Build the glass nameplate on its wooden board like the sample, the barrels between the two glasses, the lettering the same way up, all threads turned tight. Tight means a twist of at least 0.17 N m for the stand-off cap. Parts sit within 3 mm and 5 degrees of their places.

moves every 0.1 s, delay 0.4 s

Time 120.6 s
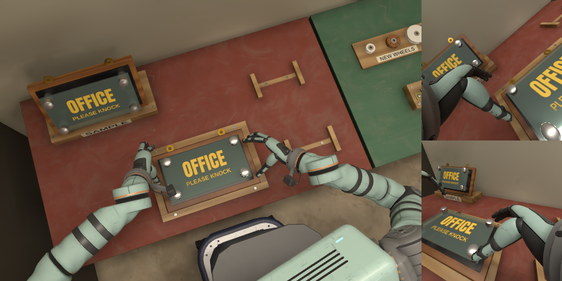C577 R535763302434573479467497594081t512490603i518587605m504587605e638763272 L469761296520598505524500403080t512508604i518412605m504411605e418709215

R498497495508486493500t500505500i500496500m500495500 L505498501499499503500t500498500i500499500m499500500
R497498495508486492500t500504500m500497500 L505498502499499503500t501494500i500501500m500500499
R497498495508486492500t500499500i500499500 L505499502499498504500t500499500i500503500m500503500
R498497495508486493500t500504500i500497500m500497500 L506500502499498505500i500501500m500502500
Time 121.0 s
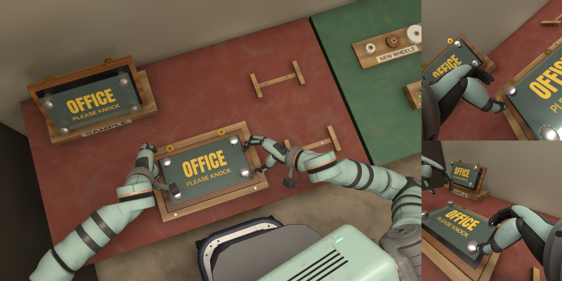C577 R534763301444580477453492588051t512506604i518568605m504571606e638759279 L470761297517598504525500403051t512491605i518428606m504427605e418710217

R498497495508486493500t500502500i500499500m500499500 L506500501499498505500t500496499i500504499m500504500
R498498495508486492500t500503500i500498500m500499500 L506499501499498504500t500499500i500503500m500503500
R498498495508486492500t500501500i500501500m500501500 L505499501499498504500t500497500i500503500m500501500
R497498495508486492500 L504500501499499504500t500501500m500501500
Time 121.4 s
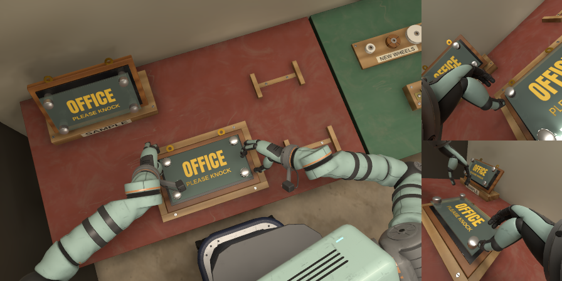C577 R533763299459588477434489575040t513512605i518565605m504565606e637753288 L472761298512599503527499404041t513485605i518432606m503431605e419712221

R497498495508487492500 L503500501499499504500m500501500
R498498496508486493500 L503500501499499503500
R498499496508486493500 L504501501500499502500t500501500
R498499496508486492500 L505503501
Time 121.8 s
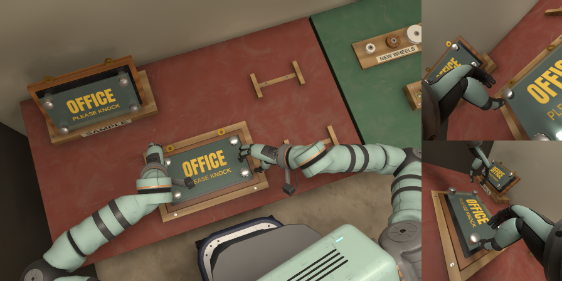C577 R533763298474595482419489557036t513514605i518563605m504564605e634747295 L473762299505600501530500405036t513484604i518436605m503435605e421714227

R498498496507487493500 L504504501
R499499496506489494500 L502504500
R499501495505492495500 L501503499
R498505494503496497500 L501502499
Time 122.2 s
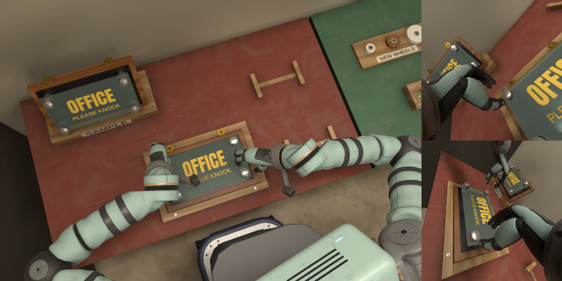C577 R532763296489599490407493537037t513515605i518564605m504564606e629742302 L475763300501600500532500405036t513485604i518436606m503436605e423715231

R498506494 L501501499
hold
hold
hold
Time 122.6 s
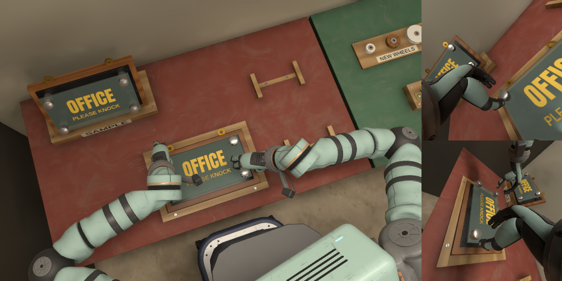C577 R531764295499600499402500521037t513515605i518564605m504564606e624738306 L476765300501600500532500405036t513485604i518436606m503436605e424717232

hold
R501499500500499500500
hold
R500499500
hold
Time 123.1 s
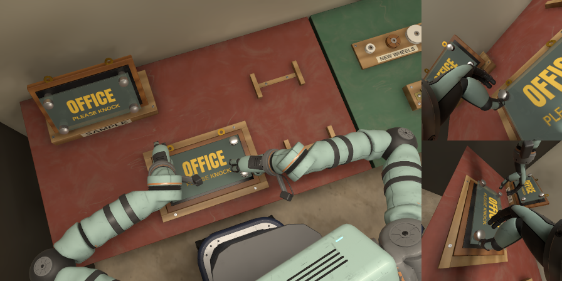C577 R531766294500600500402500520037t513515605i518564605m504564606e623739305 L476766300501600500532500405036t513485604i518436606m503436605e424718232

hold
R501505498t500503500i500497500m500497500 L500506499t500498500i500503500m500502500
R501513498500501500500i500498500m500499500 L500513499500500501500i500502500m500501500
R500515498t501507499i500496499m500497499 L501515499t500494499i500505499m500502499
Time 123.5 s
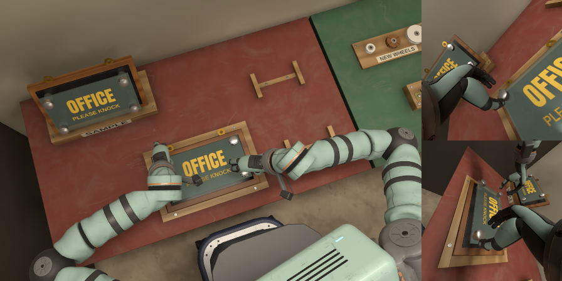C577 R531766294500600500402500519037t513515605i518564605m504564606e623739305 L476766300501600500532500405036t513485604i518436606m503436605e424718232

R499514500t500501500i500499500m500499500 L502515501t500497500i500502500m500503500
R492509509500500501500t500503500i500497500m500498500 L505510511t500498500i500503500m500501500
R487503514t500499500i500499500 L507503519t500500501i500500501
R494500503t500505499 L500499508t500497500i500501500
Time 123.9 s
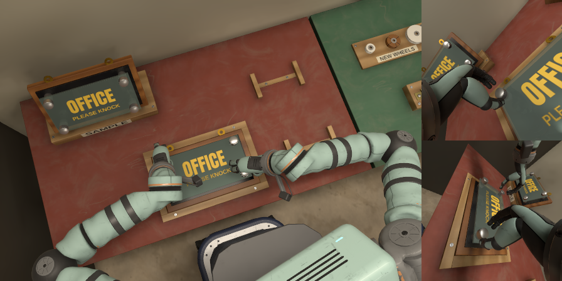C577 R531770294501600500402501520033t513517605i518562605m504563605e624741304 L475770300500600500532500405033t513484604i518438605m503437605e424720231

R501499488t501511498i500498499m500499499 L490499493t500492499i500503499m500501500
R496498481i500498500 L482499493t498498500i500500499
R491498480 L480498496t495497499i500499500
R507498479 L487499481500500501500t494495500e492491485
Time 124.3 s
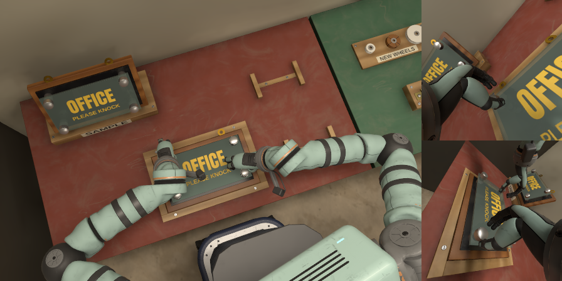C577 R527774297500600500402500520034t512514605i517560605m504561605e622743303 L477774305500600500532500405031t514484605i518441606m503439605e427724235

R525498483 L499500468t494490499e492493483
R520499500t501498501i500502501m500500501 L513499483t496495499
R507499518 L521498505
R508499527 L528498508t499501500
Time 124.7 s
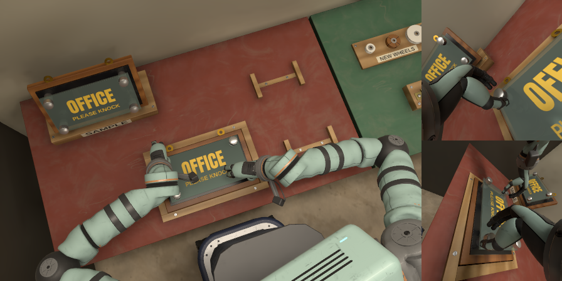C577 R528774290499600500402499520028t511518604i517558605m504560604e620745302 L472773302500600500532500405035t517488605i518441605m503440605e424722230

R512499526m499494499 L529498504i501508499
R494499517t500499500i499496499m499494499e490500504 L512498514i501509499m501505500
R472498505i499493499m499498500 L492498526i500503500m501509499
R478498492i500497499m500501500 L483498513i501500500
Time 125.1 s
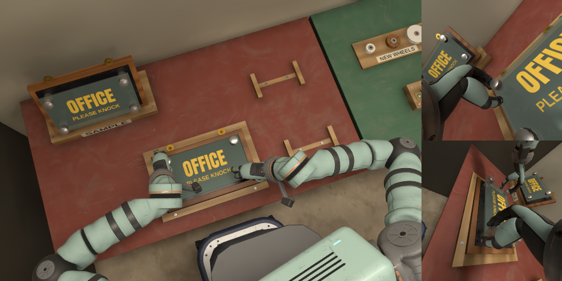C577 R533773292500600500402500519029t513521604i518560606m505565606e627744301 L476774298499600500533501405031t512480604i517433606m503439605e424722229

R495498484i500499500m500501500 L482499494i500498500m500501500
R496498480 L481498493
R492498480t506502500 L481498496t495498500
R508499480t508506500 L489499482
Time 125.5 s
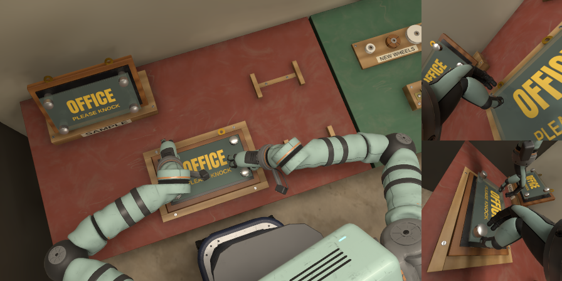C577 R528774298500600500402500519028t511518604i517560605m503559605e624743303 L478774305499600500532500405027t513481604i518442605m503440605e428724236

R527499484t506508500 L501500469t494490499
R522499500t501503500 L513499483t497495499
R507499518t498500500 L521498504t499499500
R508499526 L528498508i501503500
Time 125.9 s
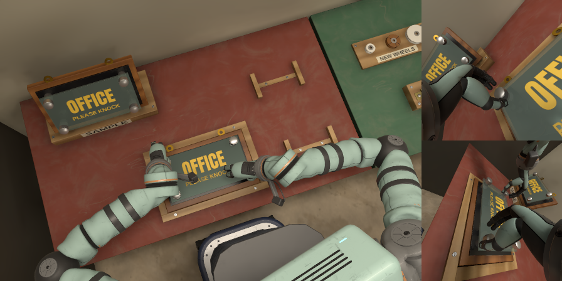C577 R527773290499600500402499519031t512515605i517559605m503560605e620745302 L471773302499600500532500405034t515487605i518440605m503441605e424721230

R512499525m499494499 L530498505i501508500e512509523
R494499517m500494498 L513498515i501510499
R473498506i499492499m500499500 L492499526i500503500
R478498493i500497499 L483498513m501504499
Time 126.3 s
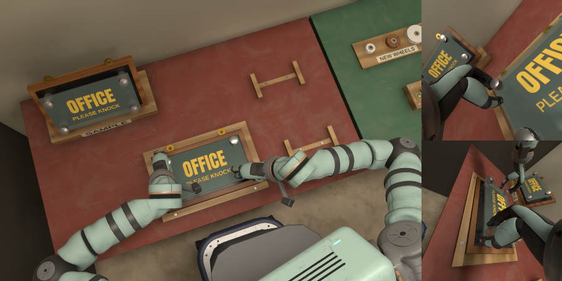C577 R533774292500600500402500519030t514520605i518560606m504565606e627744301 L476774297499600500533501405031t512480604i516433606m503440606e424723229

R494499484i500499500 L483498494i500498500m500501500
R496498480i500501500 L481498493
R493498480t506503500 L481498497
R509498480t508507500 L489499483t492494499
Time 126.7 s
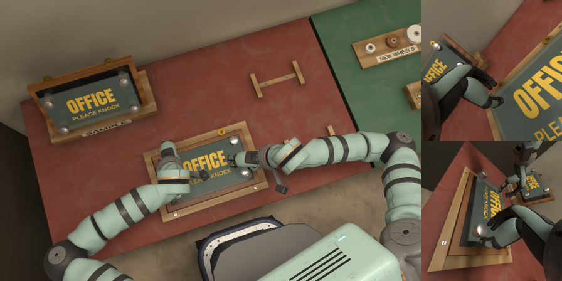C577 R528774298500600499402500520028t512518605i517559605m503559605e624742303 L478774305499600500532500405027t513481605i518442605m503440606e427724236

R527499484t506508499 L500500469t494490499
R521500500t501502500 L513499483t498495499
R507499518t499500500 L521498504t500499500
R508499527t498499500e510492501 L528498508
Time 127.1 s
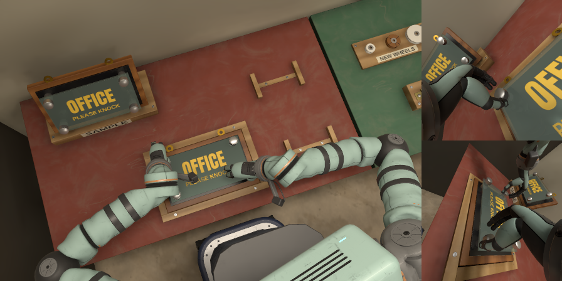C577 R527773290499600500402499519031t512516605i517559605m503559605e620745303 L472773302499600500532500405034t515487605i518440605m503441606e424722230

R512499525m499494498 L530499505t501501500i501508499
R494499516m500495498 L513498515i501509499
R473499506i500492499m500499499 L492499526i500503500e502494509
R478498493i500497499m500501500 L483498513i500500501m501503499
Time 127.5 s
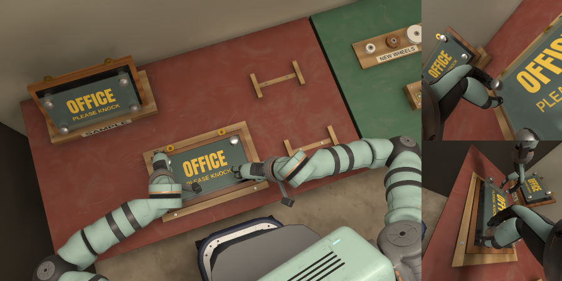C577 R533773292500600500402500519030t514520604i518561605m504564607e627743301 L476774297499600500533501405031t512480604i517433606m503440606e424723229

R494498484i500499500m500501501 L483498494i500499500
R495498480i500501500 L481498493i500499500
R493498480t506502500 L481499496
R509499480t507507500 L488499482t494494500m500499500
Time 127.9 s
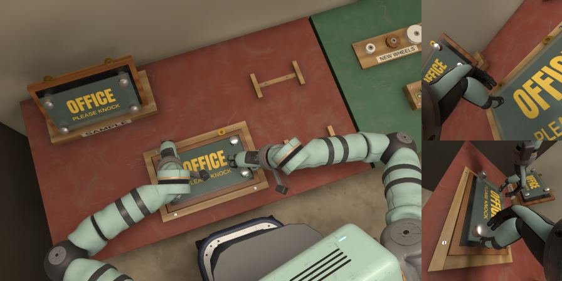C577 R528774298500600499402500519028t512518604i518559605m503559604e624742303 L478774305499600500532500405028t513481604i518442605m503440606e428724236

R527499482t505508500 L498499468t494490499
R524499488t501502500 L505499475t497495499
Rt499500500 L504498490t498499500
hold
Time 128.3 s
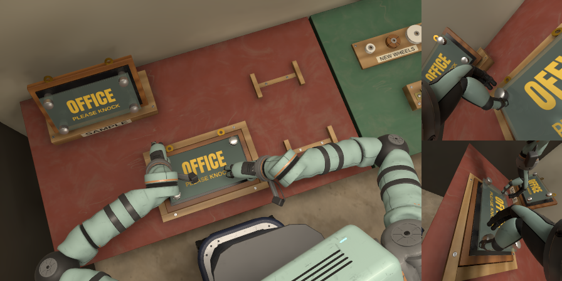C577 R527773290499600500402499519031t512516605i518560605m503560605e620745302 L472773302499600500532500405034t516488605i518441605m504441605e424721230

Lt500501500
hold
hold
R499499512 L511499508
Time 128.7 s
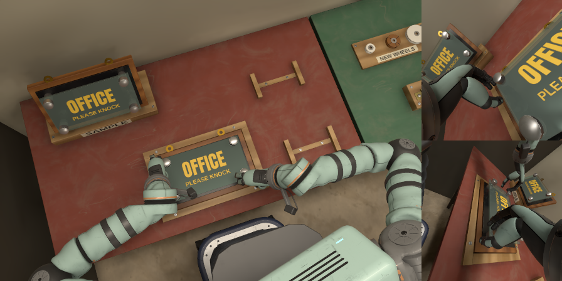C577 R534773286499600500402500520028t514520605i518560605m504560606e628745300 L472774294499600500532500405028t512481604i517440606m504440605e422720224

R497499524 L520499515
R505499529m499501500 L528499510
R513499528 L532499505i503507499
R495499517m499494498 L515498515i502511498m501504499
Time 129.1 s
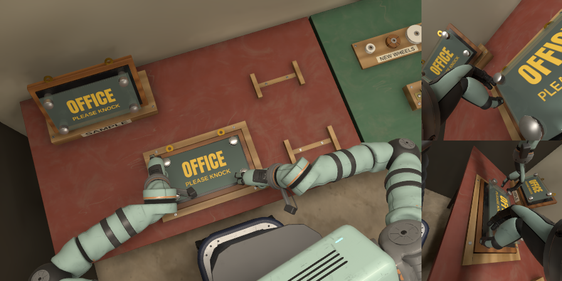C577 R534774287500600500402500519028t513519605i518560605m504559605e628745300 L472774294499600500532500405028t512481604i517440605m504440605e422720224

R473498505i499493500m500498500 L493498526i501504499m501507499
R478497492 L482498513i500500501m500504499
R494498483i500499500m500501500 L481499494i499498501m500501500e491490488
R495499480 L481498492
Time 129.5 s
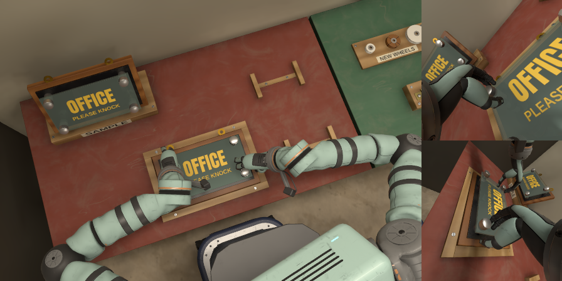C577 R534774298500600499402500520030t513519605i518563605m503560605e631740301 L481774300499600500532500405031t512481604i518440605m503435606e427726234

R493498480t506503500 L481498496t495499500
R509498480t507507500i500501500 L488499482t494494500
R527499484t505508499 L500500468t494490499
R521499501t501502500 L513499483
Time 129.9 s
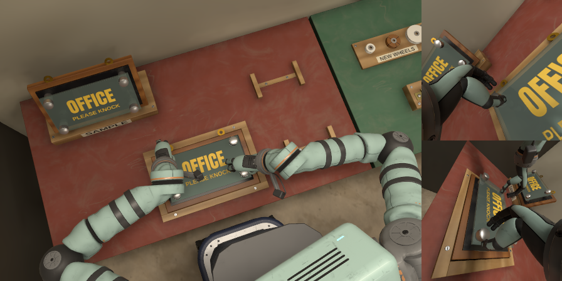C577 R528774294500600500402500520032t507515604i518559605m503559605e622742303 L475774304500600500532500405031t520484605i518441606m504440605e426723233

R507499518t499500500e508496501 L521498505t499499500
R508500526 L528498509
R512500525m499494499 L530498504i502507499
R494499516m500494499 L513498515i501509499
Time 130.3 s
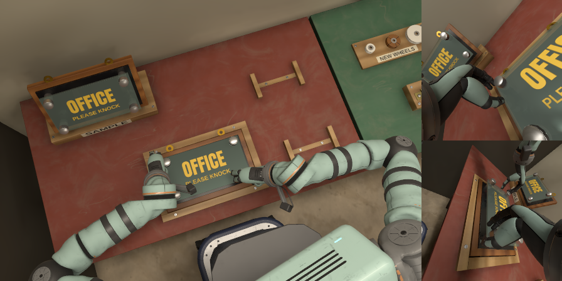C577 R533773288500600500402500519029t514520604i518560605m503563606e626744301 L472774295500600500532500405029t513481605i517439606m504440605e423721225

R473498505i499492499m500498500 L492498526i501503500
R478498493i500497500m500501500 L482498513i501500500m500504499
R494498484i500499500 L482499494i500499500m500501500
R495498480i500501500m500501500 L482499493
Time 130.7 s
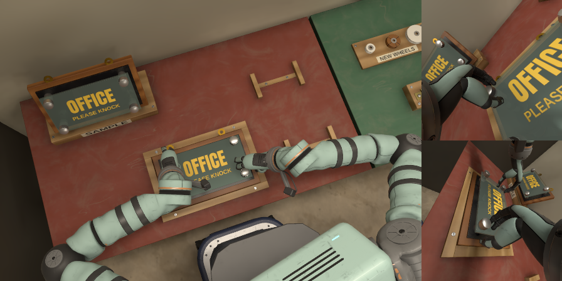C577 R534774298500600499402500520030t513519604i518563606m503560605e630741302 L481774300499600500532500405031t512481605i517440605m503435606e427726233

R493498481t505504500 L481499496t495499499e492490489
R509499481t506507500 L488499482t494494499
R527500484t504507499 L500499469t494490499
R521499500t501502500 L514499483t496495499
